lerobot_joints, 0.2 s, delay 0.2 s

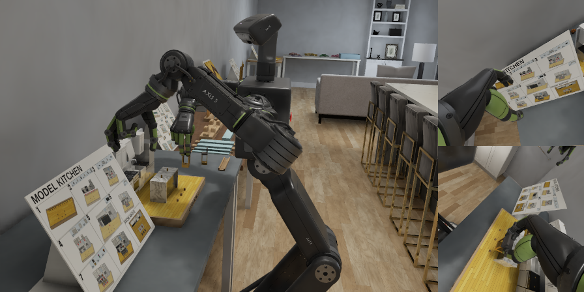R joints 89 35 -88 131 86 -54 8, 286 19 154, 0 1 -100, 0 100 1, 23, tips 15 25 124, 24 62 126, 6 64 125, -10 43 56, -22 42 51. L joints 101 108 -64 116 92 -90 18, 303 503 308, -1 0 -100, -98 -18 1, 71, tips 15 -3 125, 24 -90 125, 6 -90 126, -10 -40 66, -22 -39 60. Torso joints 452. Base. Camera -43 1442 598, 14 -95 -28, -99 -16 4
{"right_j1.pos": 88.9, "right_j2.pos": 34.6, "right_j3.pos": -87.5, "right_j4.pos": 131.0, "right_j5.pos": 85.6, "right_j6.pos": -54.5, "right_j7.pos": 7.7, "right_grip.pos": 24, "right_thumb_x.pos": 14.7, "right_thumb_y.pos": 24.8, "right_thumb_z.pos": 124.2, "right_index_x.pos": 24.0, "right_index_y.pos": 62.3, "right_index_z.pos": 126.2, "right_middle_x.pos": 6.0, "right_middle_y.pos": 63.6, "right_middle_z.pos": 125.0, "right_ring_x.pos": -10.0, "right_ring_y.pos": 43.0, "right_ring_z.pos": 55.8, "right_little_x.pos": -21.8, "right_little_y.pos": 41.7, "right_little_z.pos": 50.6, "left_j1.pos": 101.4, "left_j2.pos": 107.7, "left_j3.pos": -63.9, "left_j4.pos": 115.8, "left_j5.pos": 91.6, "left_j6.pos": -90.0, "left_j7.pos": 17.8, "left_grip.pos": 74, "left_thumb_x.pos": 15.2, "left_thumb_y.pos": -3.5, "left_thumb_z.pos": 124.5, "left_index_x.pos": 23.7, "left_index_y.pos": -89.7, "left_index_z.pos": 125.3, "left_middle_x.pos": 6.1, "left_middle_y.pos": -90.1, "left_middle_z.pos": 125.5, "left_ring_x.pos": -9.8, "left_ring_y.pos": -40.2, "left_ring_z.pos": 65.8, "left_little_x.pos": -21.6, "left_little_y.pos": -38.8, "left_little_z.pos": 59.7, "t1.pos": 451.7, "forward.pos": 0.0, "left.pos": 0.0, "turn_left.pos": 0.0}

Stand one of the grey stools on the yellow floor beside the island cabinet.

{"right_j1.pos": 81.4, "right_j2.pos": 34.6, "right_j3.pos": -94.5, "right_j4.pos": 129.7, "right_j5.pos": 73.7, "right_j6.pos": -49.8, "right_j7.pos": 7.3, "right_grip.pos": 9, "right_thumb_x.pos": 15.8, "right_thumb_y.pos": 40.8, "right_thumb_z.pos": 120.2, "right_index_x.pos": 22.2, "right_index_y.pos": 53.4, "right_index_z.pos": 122.7, "right_middle_x.pos": 6.3, "right_middle_y.pos": 57.0, "right_middle_z.pos": 122.1, "right_ring_x.pos": -10.2, "right_ring_y.pos": 43.2, "right_ring_z.pos": 55.7, "right_little_x.pos": -21.4, "right_little_y.pos": 41.7, "right_little_z.pos": 50.5, "left_j1.pos": 101.4, "left_j2.pos": 107.8, "left_j3.pos": -64.0, "left_j4.pos": 115.8, "left_j5.pos": 91.6, "left_j6.pos": -89.9, "left_j7.pos": 17.8, "left_grip.pos": 75, "left_thumb_x.pos": 15.3, "left_thumb_y.pos": -3.6, "left_thumb_z.pos": 124.5, "left_index_x.pos": 23.7, "left_index_y.pos": -89.9, "left_index_z.pos": 125.3, "left_middle_x.pos": 6.0, "left_middle_y.pos": -90.8, "left_middle_z.pos": 125.4, "left_ring_x.pos": -9.9, "left_ring_y.pos": -40.2, "left_ring_z.pos": 65.3, "left_little_x.pos": -20.6, "left_little_y.pos": -38.6, "left_little_z.pos": 59.8, "t1.pos": 451.8, "forward.pos": -0.2, "left.pos": -0.2, "turn_left.pos": 0.0}
